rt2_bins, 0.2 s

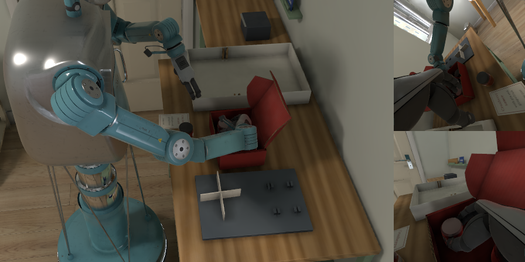R 482 49 838, -46 50 -73, 75 66 -2, 47, tips 16 19 125, 22 80 126, 4 81 126. L 355 145 950, 21 14 -97, -37 93 5, 64, tips 15 -7 124, 21 -86 125, 4 -86 125. Base. Camera 205 -1073 2049, 10 68 -73, 99 -13 1

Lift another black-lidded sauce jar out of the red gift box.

0 133 124 127 128 128 128 170 128 128 128 128 128 128 128 128 128 128 128 128 128 128 128 84 128 128 128 128 128 128 128 128 128 128 128 128
